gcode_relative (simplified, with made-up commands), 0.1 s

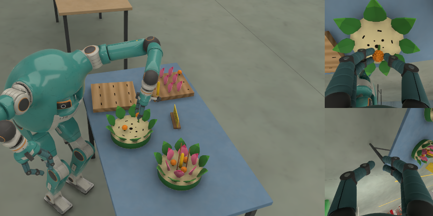R 463 -403 1011, 27 30 -91, 22 90 37, 17, tips 0 -18 146, 12 16 146, -12 17 146. L 473 160 909, -16 -13 -98, 62 -78 0, 18, tips 0 18 145, 12 -17 146, -12 -18 146. Base. Camera 1225 -843 2024, -40 65 -65, 81 58 8

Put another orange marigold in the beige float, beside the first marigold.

T1 G91 G1 X0.0 Y0.0 Z0.0 A0.0 B0.0 C0.0 S17.4
T2 G91 G1 X1.2 Y-2.7 Z-10.6 A-0.3 B0.2 C-0.4 S3.5
